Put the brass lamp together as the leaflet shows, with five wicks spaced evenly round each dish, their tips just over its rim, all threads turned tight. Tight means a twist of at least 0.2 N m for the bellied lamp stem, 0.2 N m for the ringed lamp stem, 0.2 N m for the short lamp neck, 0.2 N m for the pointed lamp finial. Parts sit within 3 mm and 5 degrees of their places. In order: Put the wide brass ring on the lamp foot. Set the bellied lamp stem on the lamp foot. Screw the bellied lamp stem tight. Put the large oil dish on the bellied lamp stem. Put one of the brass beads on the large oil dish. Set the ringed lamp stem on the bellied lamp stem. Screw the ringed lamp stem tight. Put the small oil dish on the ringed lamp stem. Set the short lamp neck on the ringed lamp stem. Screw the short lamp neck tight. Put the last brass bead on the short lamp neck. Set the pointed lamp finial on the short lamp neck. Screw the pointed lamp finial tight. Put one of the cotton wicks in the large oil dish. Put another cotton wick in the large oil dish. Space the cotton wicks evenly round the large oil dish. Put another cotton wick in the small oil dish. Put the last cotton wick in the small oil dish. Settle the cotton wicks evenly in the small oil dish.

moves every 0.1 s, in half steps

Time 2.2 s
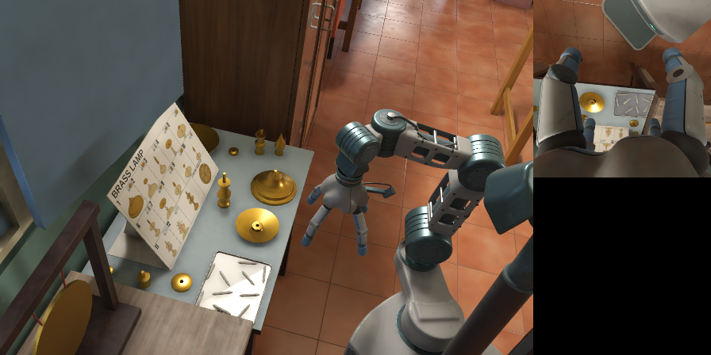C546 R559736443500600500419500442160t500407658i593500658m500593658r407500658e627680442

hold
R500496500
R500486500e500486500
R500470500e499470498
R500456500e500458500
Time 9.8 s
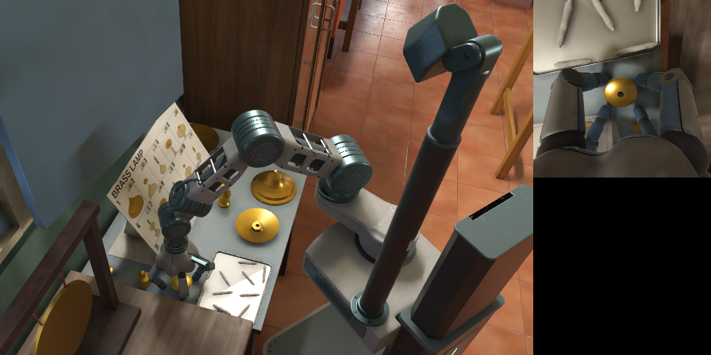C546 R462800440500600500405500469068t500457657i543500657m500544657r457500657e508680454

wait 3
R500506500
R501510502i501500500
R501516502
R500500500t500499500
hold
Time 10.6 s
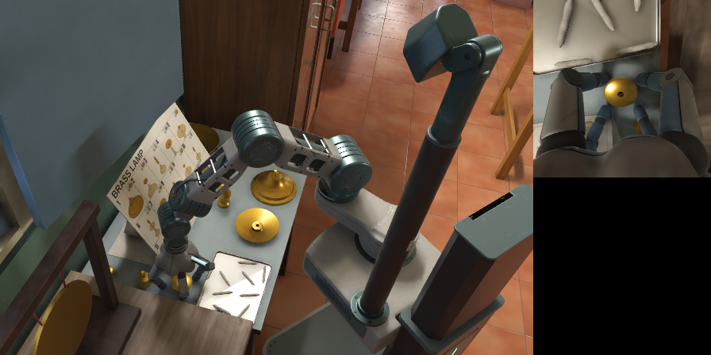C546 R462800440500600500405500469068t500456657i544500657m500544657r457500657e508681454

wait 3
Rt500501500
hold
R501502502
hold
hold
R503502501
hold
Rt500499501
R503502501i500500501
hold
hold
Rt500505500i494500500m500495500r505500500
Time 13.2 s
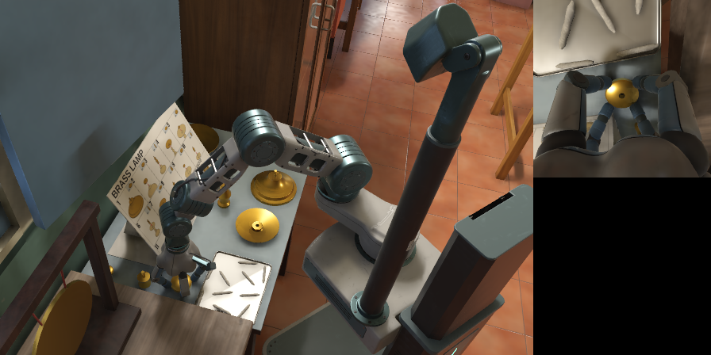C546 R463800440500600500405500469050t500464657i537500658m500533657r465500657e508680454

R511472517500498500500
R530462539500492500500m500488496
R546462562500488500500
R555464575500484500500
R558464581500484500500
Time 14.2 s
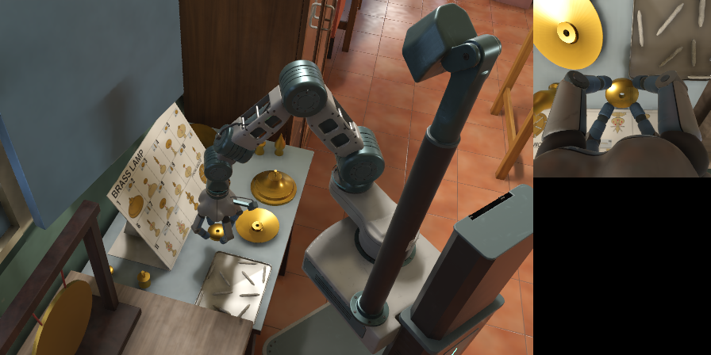C546 R487783474499600500415499447050t500464657i536500657m500533657r465500657e533661477

R561478583502484499500
R561480583502482499500
R562482585500482500500
R562484585499482498500
R560486586501482497500
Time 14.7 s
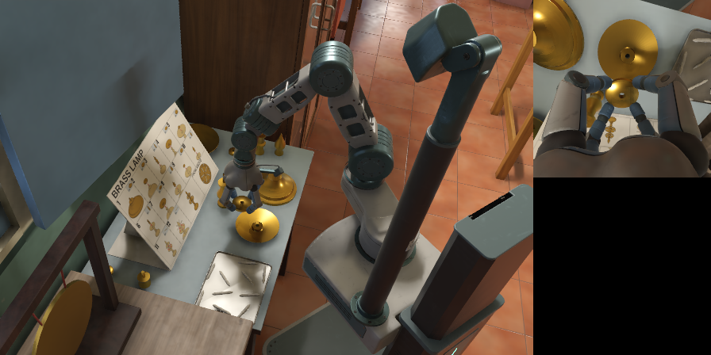C546 R504778497500600499426499433050t500464657i536500657m500533657r465500657e549657489

R559490587502482499500
R559492587500484500500
R559492587500484500500
R559494587502482499500
R554494583502482499500
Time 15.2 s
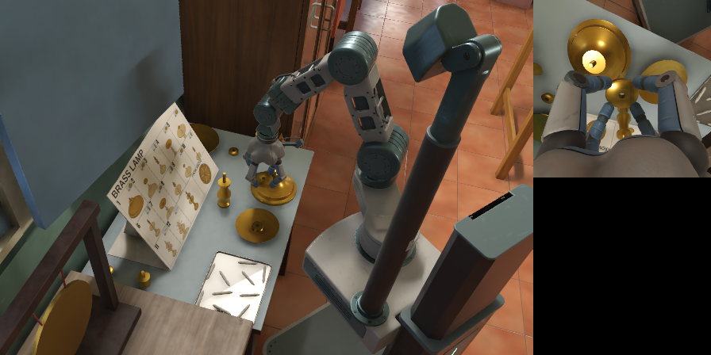C546 R520776520500600500438500422050t500464657i536500657m500533657r465500657e562656499

R550496574500486500500
R534504550500490500500i485499495r514499495
R518512527i485499495r514499495
R505510511502498499500i485499495r514499495
Ri485499495r514499495
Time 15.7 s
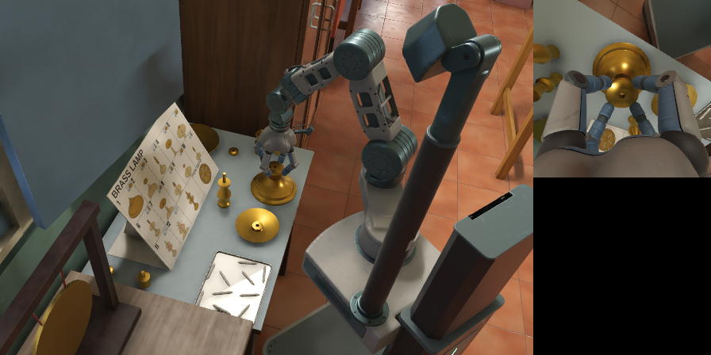C546 R527777532500600500444500417050t500464657i536500657m500533657r465500657e566657505

R502498499i485499495r514499495
Ri485499495r514499495
Ri485498495r514498495
Ri485498495r514498495
Ri485498495r514498495
Ri485498495r514498495
Ri485498495r514498495
R500502500i485498495r514498495
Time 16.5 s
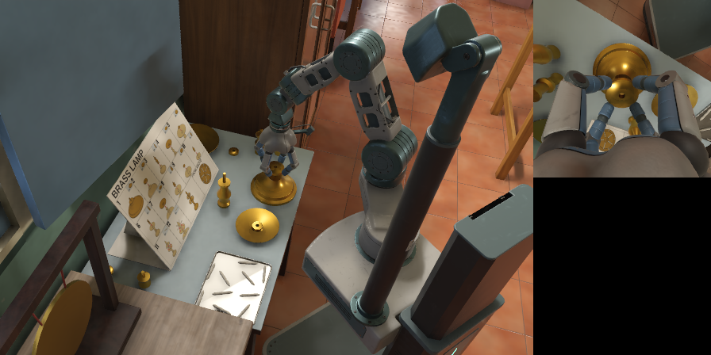C546 R528777532500600500444500417050t500464657i536500657m500533657r465500657e566657505

R501508502i485498496r514498495
R501510502i485498496r514498495
R500510500i485498495r514498495
R500498500i485498495r514498495
Ri485498495r514498495
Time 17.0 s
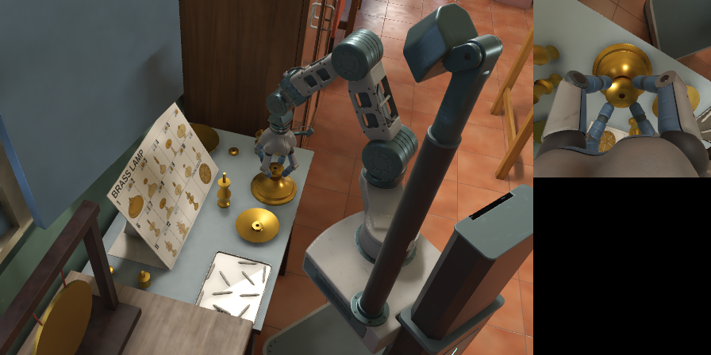C546 R528779532500600500444500417050t500464657i536500658m500533657r465500657e565658506

Ri485498495r514498495
Rt500507498i488498496m500492497
Rt500503500i495500499r503500500
Rt500504500i496500500m500497500r503500500
R500500500i497500500m500497500r503500500
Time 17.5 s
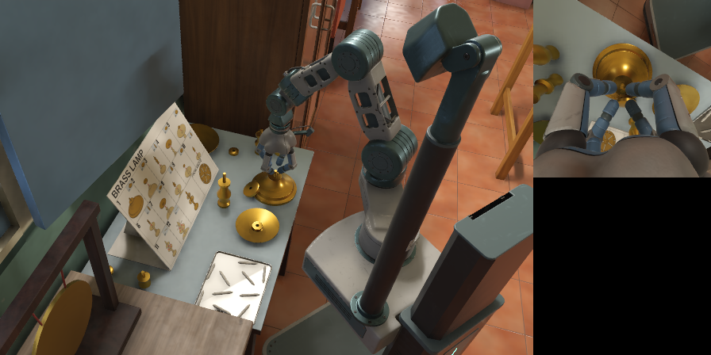C546 R528779533500600500444500417026t500476655i521500653m500521653r479500653e565658506

Rt500501500i500500501m500500501r500500501
R500500500498500501500t500492501i509500502m500509502r491500502
Rt500484503i519500504m500519504r481500504
Rt500484503i520500504m500520504r480500504
Rt500490501i514500502
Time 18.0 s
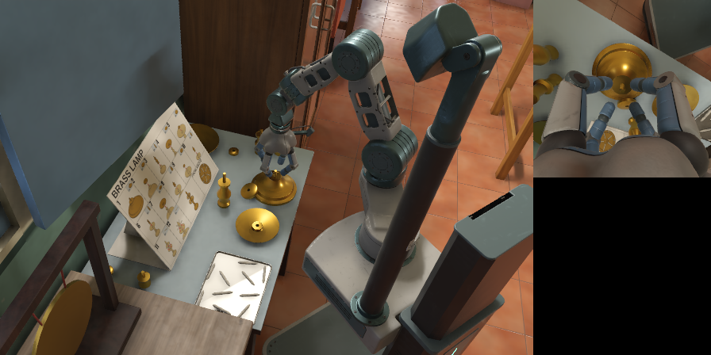C546 R528779533500600499444499417053t500463657i535500657m500535657r465500657e565658506

hold
hold
Rt500499500m500501500r499500500
R500498500
R500494500
R500492500
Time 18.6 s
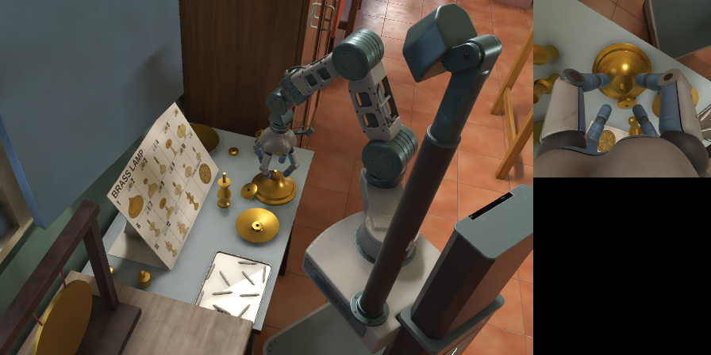C546 R528778533500600499444499417064t500459657i542500658m500541658r459500658e565658506

hold
hold
hold
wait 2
R478500491500494500500t500498500i502500500m500502500r498500500
R455500482500488500500
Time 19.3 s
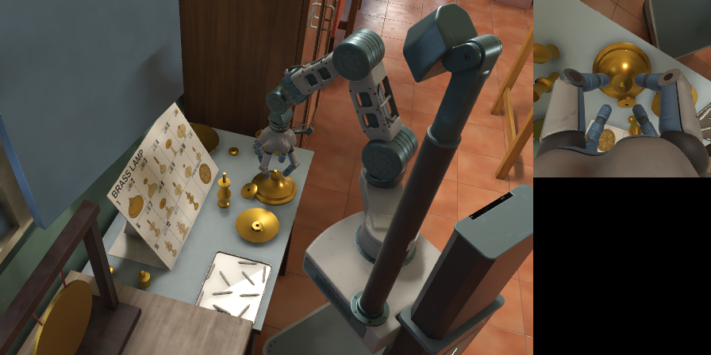C546 R526778532500600499446499416065t500458657i542500658m500542658r458500658e565658505

R434502475500484500500
R428504471500482500500
R434512475500484500500
R448524481501488502500
R471540490501492502500
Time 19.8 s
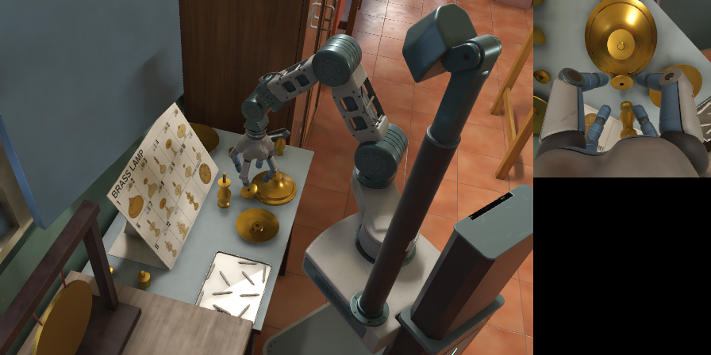C546 R509781525500600499458499409068t500457657i543500658m500543658r457500658e552662504

R488552495
R497548499
R500540500
R500532500
R500526500
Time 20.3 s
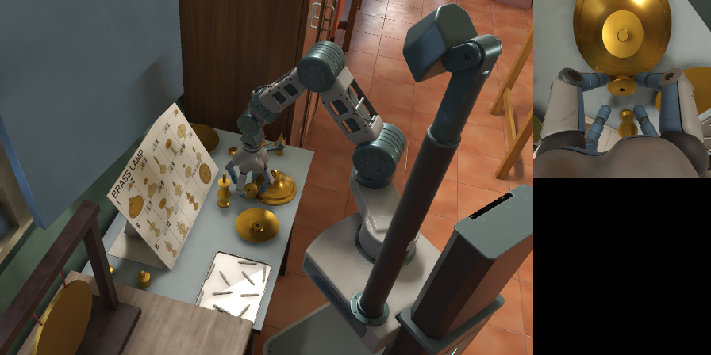C546 R508792525500600499459499409068t500457657i544500658m500543658r457500658e545668506

R502516499
hold
hold
R500500500
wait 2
R497502499
R495504498500498500500
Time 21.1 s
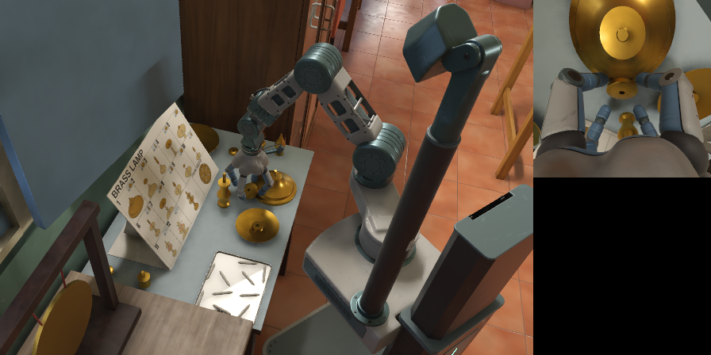C546 R508794525500600500459499409068t500457657i543500657m500543658r457500658e544669507

R492506497500496500500
R491506495500496500500
R491506495500496500500
R493506495
R494506496500498500500
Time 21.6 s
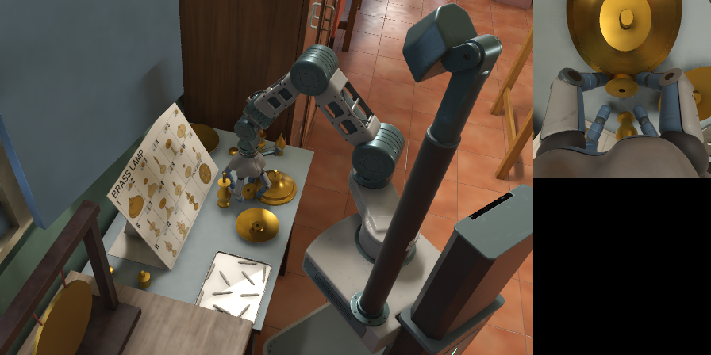C546 R506796524500600500462500407068t500456657i544500657m500543658r457500658e541671506

R494508496500496500500
R494508496
R491506495500498500500
R491506495501496502500
R491508495501496502500
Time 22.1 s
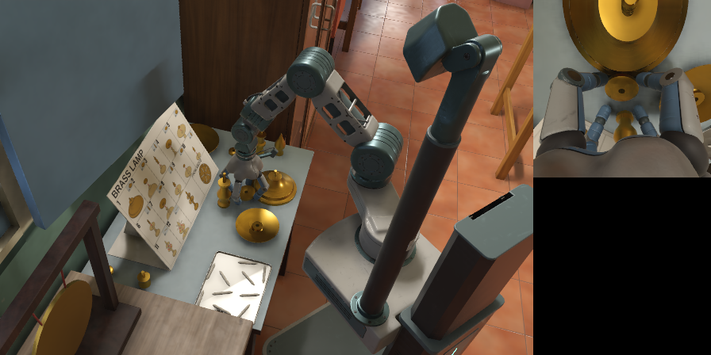C546 R504798523500600500465500406068t500456657i544500657m500543658r457500658e539672506

R491508495501496502500
R490510494
R491506495500496500500
R493504495
R494502496500498500500i499500500
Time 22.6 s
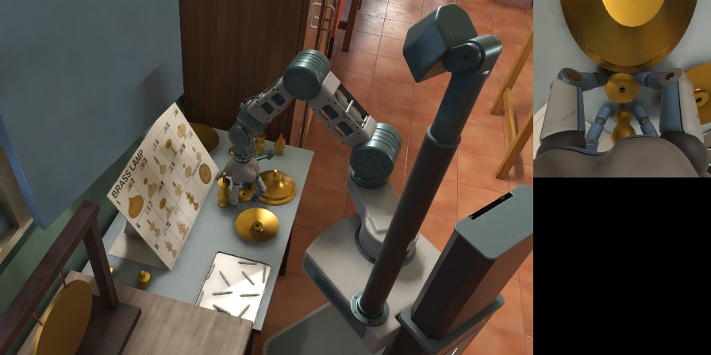C546 R502799521500600500468500405068t500456657i544500658m500543658r457500658e537673505

hold
hold
hold
R500504500t500502500i496500499m500496499r504500499
R501506502t500505499i491500498m500491498r509500498
Rt500509498i486500497m500486497r514500497
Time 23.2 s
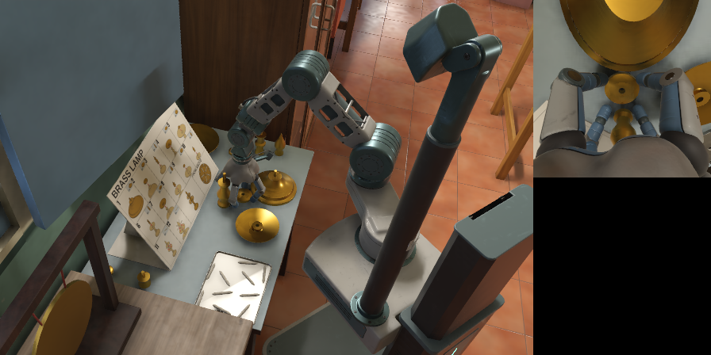C546 R501800521500600500469500405064t500457657i543500657m500540657r460500657e537674505

Ri487500497m500488497r512500497
Rt500509498i488500497m500490497r510500497
Rt500507499m500493498r507500498
Rt500505499i493500499m500496499r505500499
Rt500504500i495500500m500498500r503500500
Rt500502500i497500500m500499500r501500500
Rt500501500i499500500m500501500r499500500
Rt500502500i498500500m500499500r501500500
Rt500505498i493500498m500494498r506500498
R502500499t500508498i490500497m500491497r509500497
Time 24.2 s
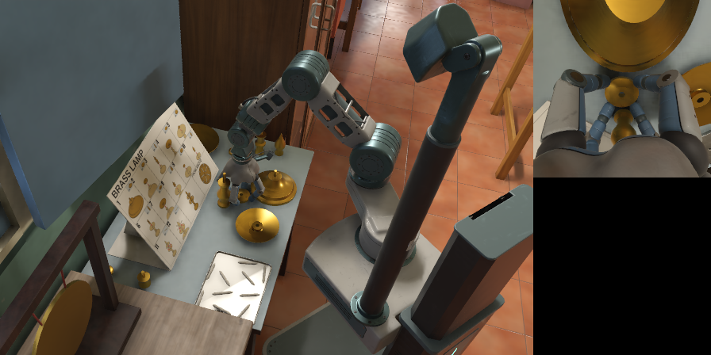C546 R501800521500600500469500405052t500461657i538500657m500533656r467500656e537674505

R507482501500498500500i489500497
R516456505500494500500
R535432512500490500500t500505499m500495499r506500499
R552420519500484500500t500504500i494500499m500496500r504500500
R563422524500480500500t500499502i502500503m500504504r497500504
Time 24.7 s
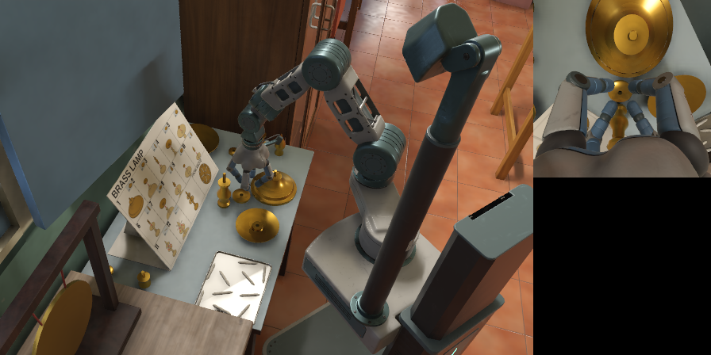C546 R510785524500600501478500402035t500470655i526500654m500524654r475500654e548664504

R545452518500486500500t500500502i502500503m500503503r498500503
Rt500501502i501500503m500501503r499500503
R500502500499498498500t500503501i498500501m500498501r503500501
Rt500505500i496500500m500496500r504500500
Rt500505500i495500500m500495500r505500500
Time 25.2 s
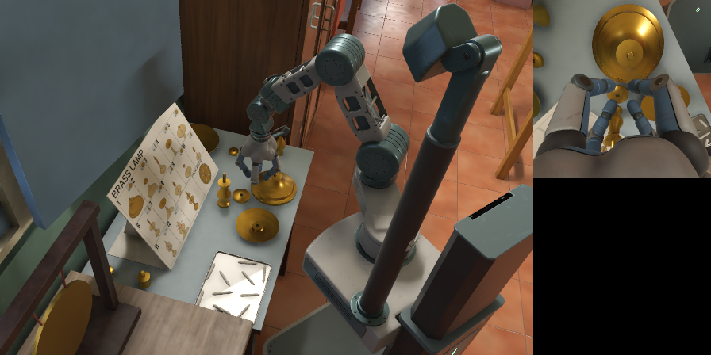C546 R514781526500600500483500402033t500473658i526500657m500525657r476500657e555661504

Rt500505500i495500500m500495500r505500500
Rt500505500i495500500m500496500r505500500
Rt500505500i495500500m500495500r505500500
Rt500505500i495500500m500495500r505500500
Rt500505500i495500500m500495500r505500500
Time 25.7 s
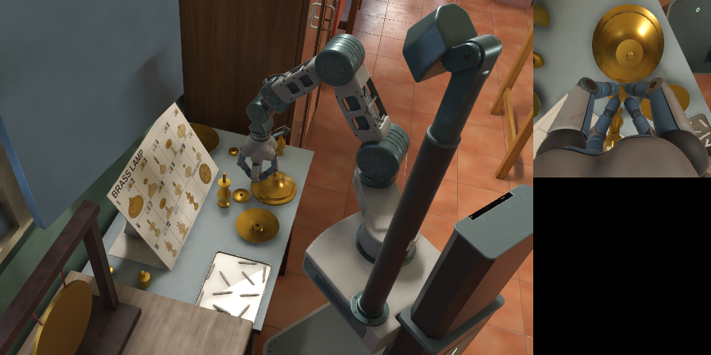C546 R514781526500600500482500402018t500481658i519500657m500518657r483500658e555661504

Rt500505500i495500500m500495500r505500500
Rt500505500i495500500m500495500r505500500
Rt500505500i495500500m500495500r505500500
Rt500506500i495500500m500495500r505500500
Rt500506500i495500500m500495500r506500500
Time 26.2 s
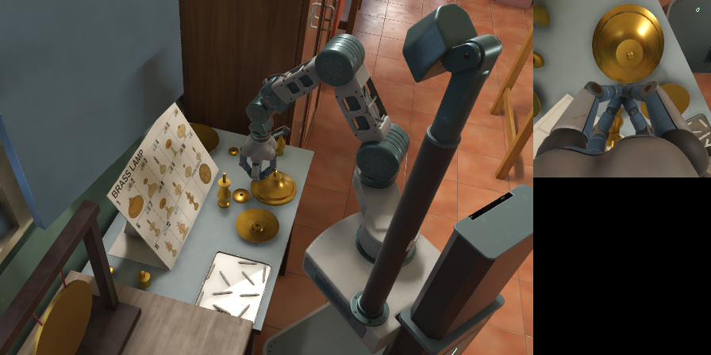C546 R514781526500600500482500402005t500488658i512500658m500512658r489500659e555661504

Rt500498499i504500499m500504499r497500499
Rt500482500i516500499m500516499r483500498
Rt500476499i527500499m500524498r470500499
Rt500476499i527500500m500527500r472500500
Rt500484499
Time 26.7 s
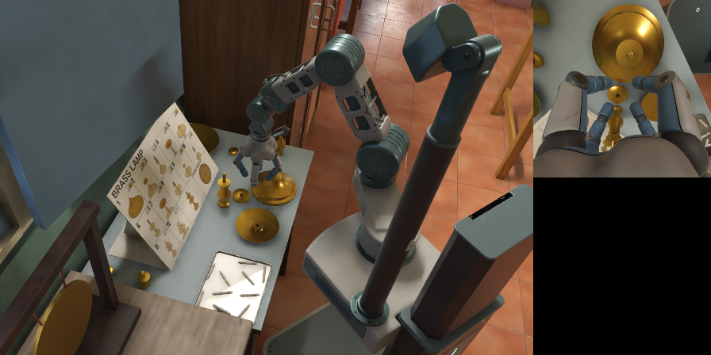C546 R514781526500600500482500402056t500462658i539500658m500537658r461500658e555661504

Ri508500500r492500499
hold
hold
R499500498
R488506495500504500500
R475514490500510500500
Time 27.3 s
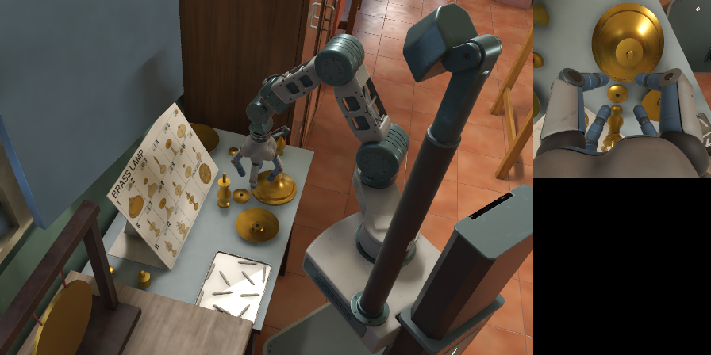C546 R513781525500600500481500402068t500457657i543500658m500544658r456500657e554661503

R462522487500514500500
R457526485500518500500
R460528486500518500500
R468526489500514500500
R481516494500508500500
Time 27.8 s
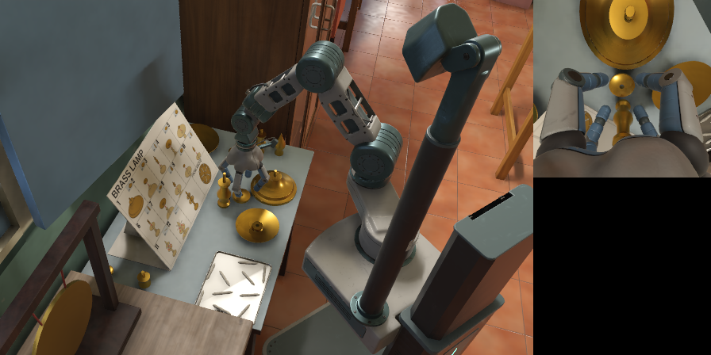C546 R503788522500600500467500405068t500457657i543500658m500544658r456500657e543666503

hold
hold
hold
hold
R500514500
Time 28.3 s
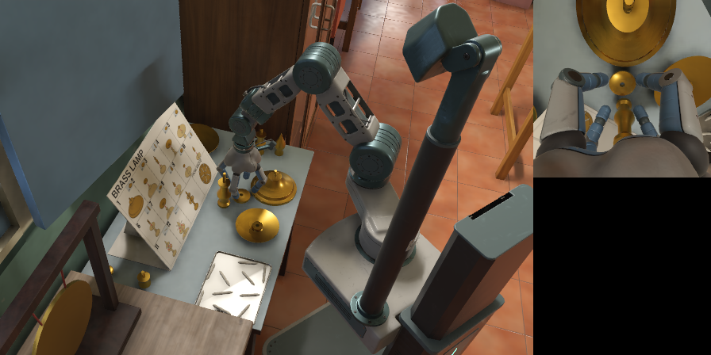C546 R502789522500600500466500406068t500457657i543500658m500544658r456500657e542667503

R500530500500502500500
R500540500
R501540502
R503534501
R500528500
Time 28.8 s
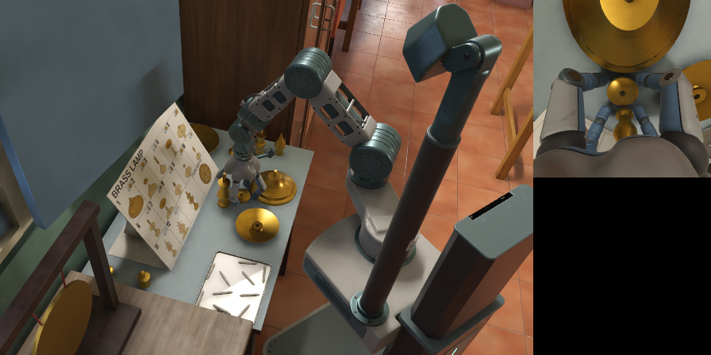C546 R502798522500600500465500406068t500457657i543500658m500544658r456500657e538672505

R499516498
hold
hold
Ri501500500
hold
Rt500499500
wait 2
Rt500504500i495500500m500495500r504500500
hold
Rt500505500r504500500
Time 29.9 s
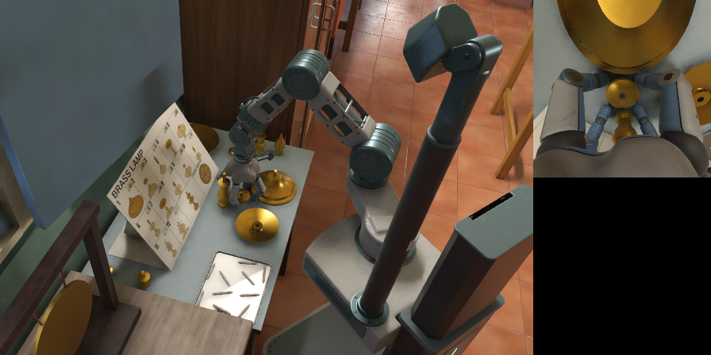C546 R502800521500600500466500406063t500459657i541500657m500541657r459500657e537673506

Rt500505500i495500500m500495500r504500500
Ri495500500m500495500r504500500
Rt500505500i495500500m500495500r504500500
Rt500499500i501500500m500495500r504500500
Rt500499500i501500500m500495500r504500500
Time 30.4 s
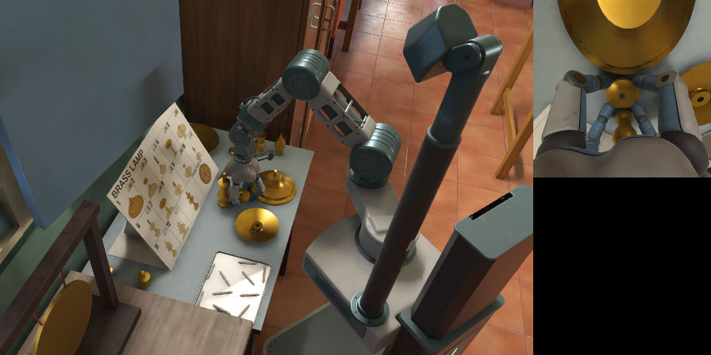C546 R502800521500600500465500406055t500462658i538500658m500536658r465500657e537673506

Rm500500499r504500500
Rt500504499i495500499m500497499r502500499
Rt500507498i489500497m500492497r507500497
Rt500510497i484500495m500487496r512500496
Ri486500496m500487496
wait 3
R503500501
R507480501500498500500
R515456504500494500500
R533430508501488502500i490500497m500491498
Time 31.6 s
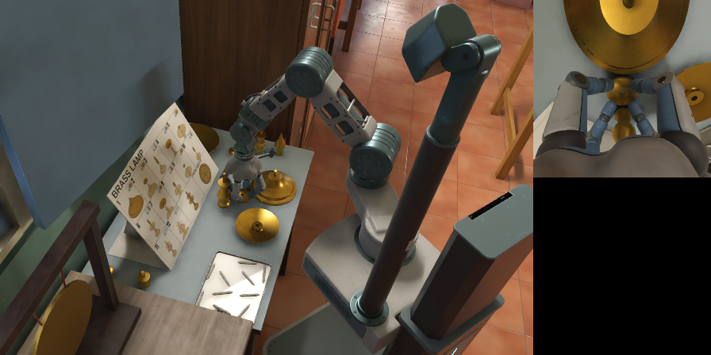C546 R503795522500600500467500405036t500471655i526500654m500526654r474500654e540670505

R552418515500482500500t500504500i495500499m500495499r505500499
R563420520500476500500t500498503i503500504m500504504r497500504
R544454516499482498500t500499503i503500504m500503504r497500504
R516486505t500501502i501500503m500501503r499500503
R500500500t500504501i497500501m500497501r503500501
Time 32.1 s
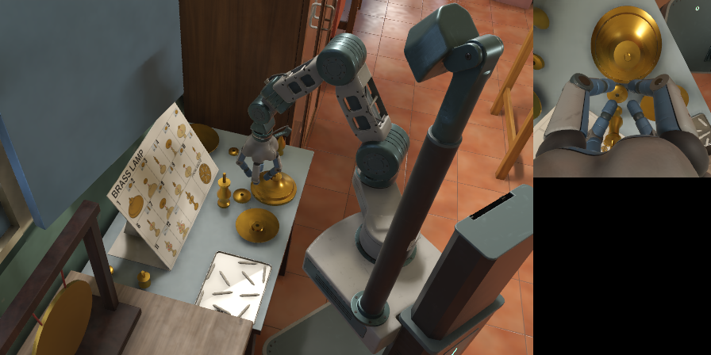C546 R514781525500600500481500402035t500472657i526500657m500526657r475500657e555660503

Rt500505500i495500500m500495500r505500500
Rt500506500i495500500m500495500r505500500
Rt500506500i495500500m500495500r505500500
Rt500506500i495500500m500495500r505500500
Rt500506500i495500500m500495500r505500500
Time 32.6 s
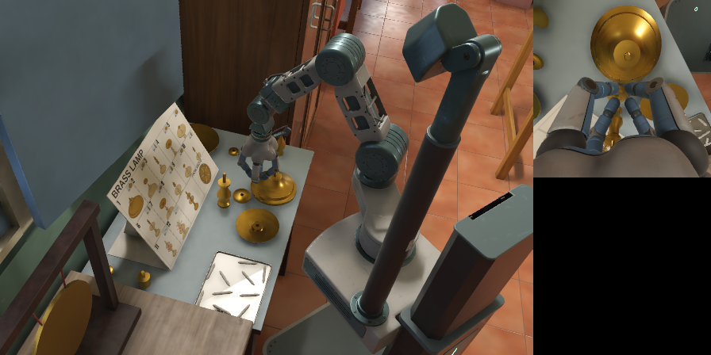C546 R514781525500600500481500402019t500481658i519500658m500519658r482500658e555660503

Rt500506500i495500500m500495500r505500500
Rt500506500i495500500m500495500r505500500
Rt500506500i495500500m500495500r505500500
Rt500506500i495500500m500495500r505500500
Rt500506500i494500500m500495500r506500500
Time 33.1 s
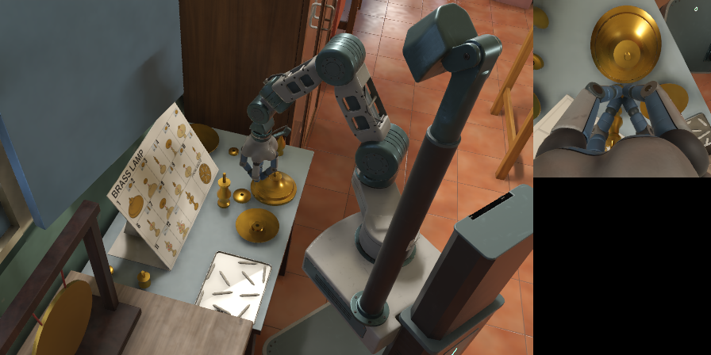C546 R514781525500600500481500402005t500489659i513500658m500512658r488500658e555660503

Rt500487499i511500499m500511499r489500499
Rt500479498i523500499m500523499r477500498
Rt500469499i530500499m500530499r470500499
hold
hold
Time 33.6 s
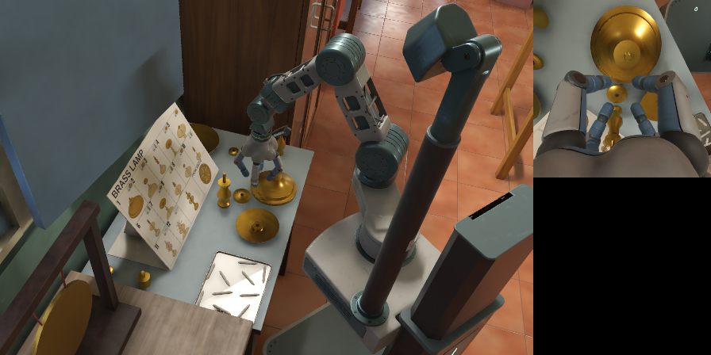C546 R514781525500600500481500402060t500460658i539500658m500539658r461500658e555660503

hold
hold
hold
R492504497500502500500
R479512493500508500500
R466520490500514500500
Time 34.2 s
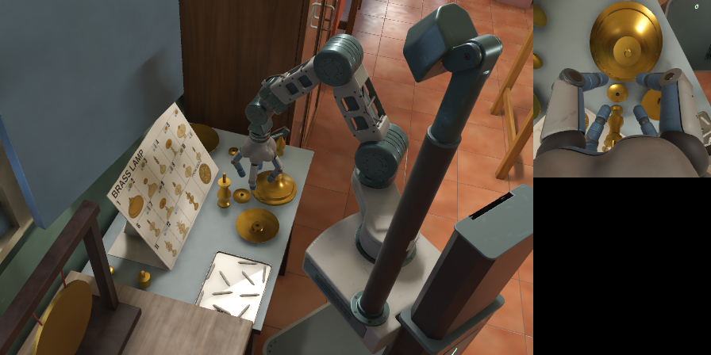C546 R512782525500600500479500402068t500456658i544500658m500543657r457500658e553661503

R458526487500518500500
R458530487500518500500
R462530487500516500500
R474522493501514502500
hold
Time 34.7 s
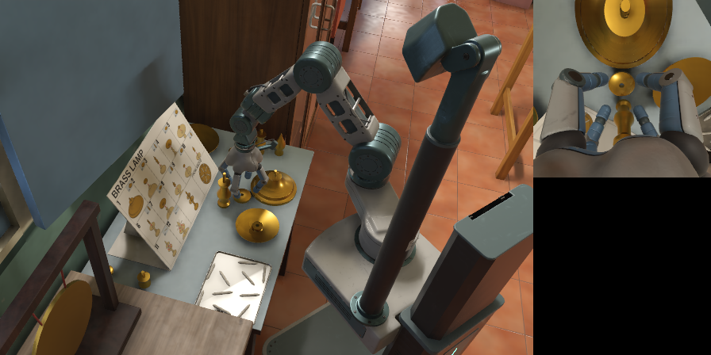C546 R502789522500600500464500407068t500456658i544500658m500543657r457500658e542666503

hold
R500500500
hold
hold
hold
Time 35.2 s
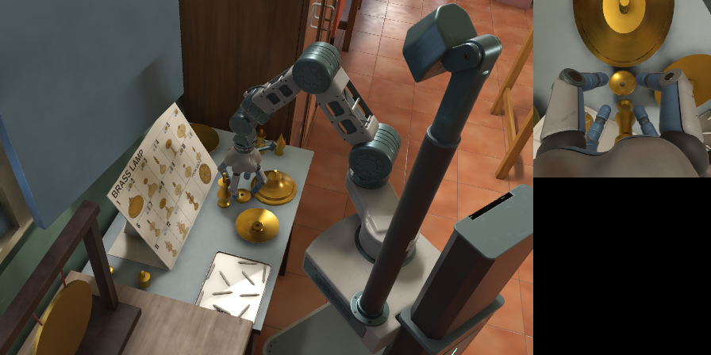C546 R502789522500600500463500407068t500456658i544500658m500543657r457500658e542667503

R500514500
R500528500
R500538500
R500540500
R500534500500500500500
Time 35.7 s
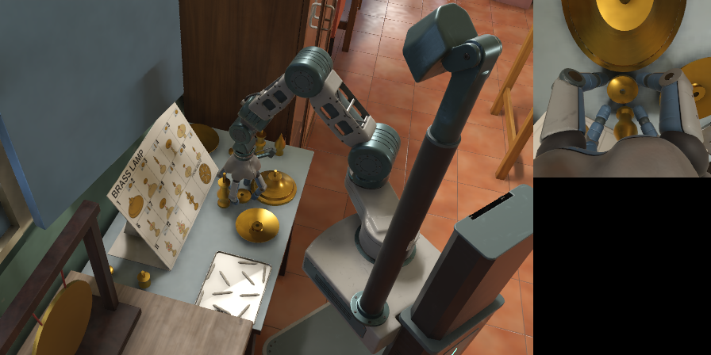C546 R502797522500600500463500407068t500456658i544500658m500543657r457500658e538671505

R500526500
R500514500
R502506499
Rr499500500
hold
Rt500500499
hold
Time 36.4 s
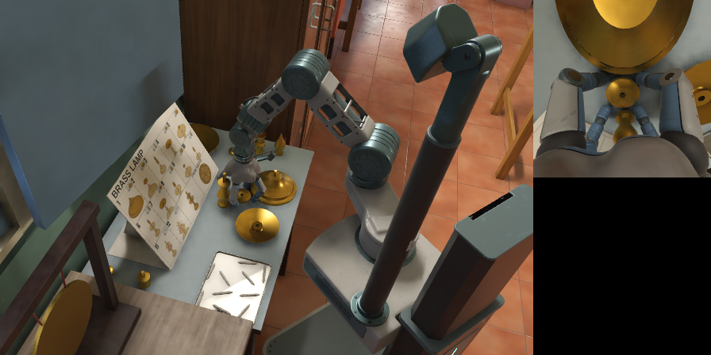C546 R502800522500600500463500407068t500457657i543500657m500543657r457500658e536673506

hold
Rr499500500
Rt500504501i495500500m500495500r505500500
hold
Rt500504500
Rt500505500i495500500m500495500r505500500
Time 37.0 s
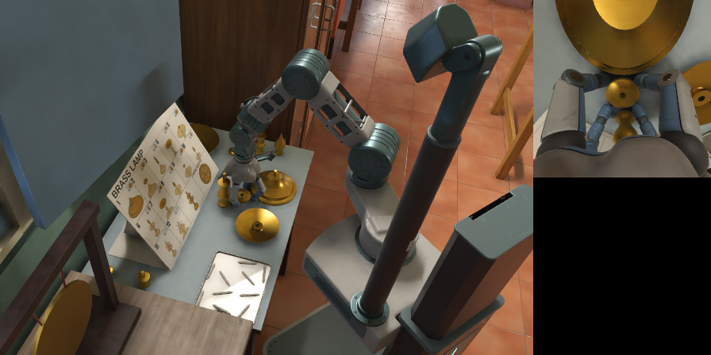C546 R502800522500600500463500407061t500459658i540500657m500539657r460500658e537673506

Rt500506500i495500500r505500500
Rt500505500m500495500r505500500
Rt500500499i501500500m500495500r505500500
Rt500499500i501500500m500501500r505500500
Rt500501500i499500500m500499500r501500500
